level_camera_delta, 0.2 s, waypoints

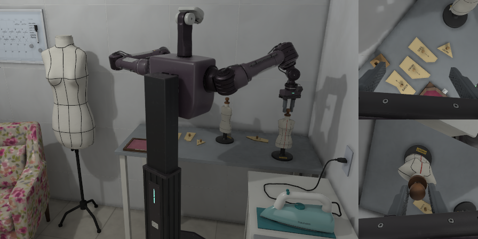R 621 521 1609, 0 100 0, -96 0 -26, 33. L 5 498 1901, 35 92 16, 40 1 -92, 110. Base. Camera 816, 0 34 94, 100 0 0

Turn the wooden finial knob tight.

R500500500500448500501 L500500500500500500500 B500500500
